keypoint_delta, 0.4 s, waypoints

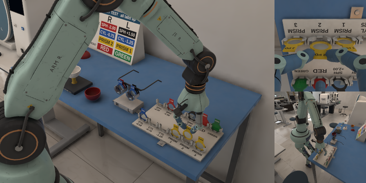R 162 615 683, 0 100 0, -34 0 94, 44, tips 0 -18 147, 15 9 146, -47 27 147. Base. Camera 688, -1 57 82, 100 2 0

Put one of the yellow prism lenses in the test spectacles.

R458441538496500514505500486t500505498i495493497m500500500 B500500500
